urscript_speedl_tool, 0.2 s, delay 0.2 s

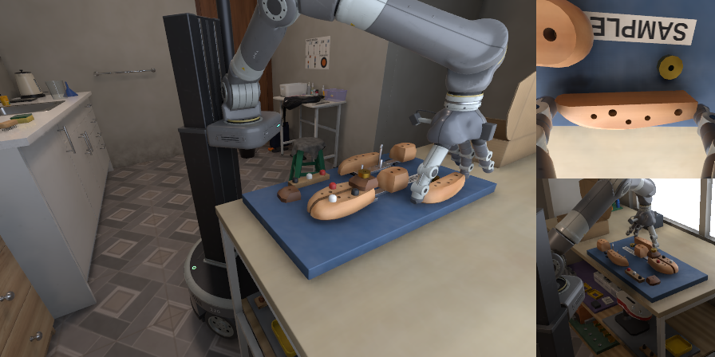R 400 287 530, 6 100 3, 89 -7 46, 152, tips 0 -90 175, 30 120 161, 0 88 178, -30 122 159. Base. Camera 343, -2 43 90, 100 5 0

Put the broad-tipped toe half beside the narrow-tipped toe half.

speedl(in_tool([0.000, 0.000, 0.000, 0.00, 0.00, 0.00]), a=5)
rq_move(26)
set_thumb([0.000, 0.000, 0.000])
set_index([0.000, -0.030, 0.019])
set_middle([0.000, -0.005, 0.001])
set_ring([0.000, -0.026, 0.020])
set_base([0.000, 0.000, 0.00])
